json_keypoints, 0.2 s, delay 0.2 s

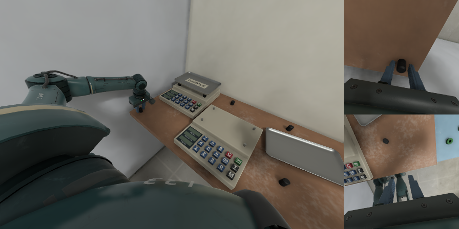R 312 -261 213, 1 0 -100, -20 -98 0, 34. L 441 504 23, 4 25 -97, -98 18 1, 33. Base. Camera 98 45 497, 60 39 -70, 55 -84 0
{"right": {"points": [311.5, -260.8, 333.3, 317.5, -234.2, 213.4, 307.0, -286.9, 213.2]}, "left": {"points": [436.0, 474.6, 139.6, 414.6, 509.1, 23.6, 466.6, 499.7, 23.3]}, "base": [0.0, 0.0, 0.000]}

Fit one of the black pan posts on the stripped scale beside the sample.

{"right": {"points": [311.6, -260.6, 333.5, 317.6, -234.0, 213.6, 307.1, -286.8, 213.4]}, "left": {"points": [435.8, 474.7, 139.5, 425.9, 507.2, 23.4, 455.2, 501.9, 23.2]}}
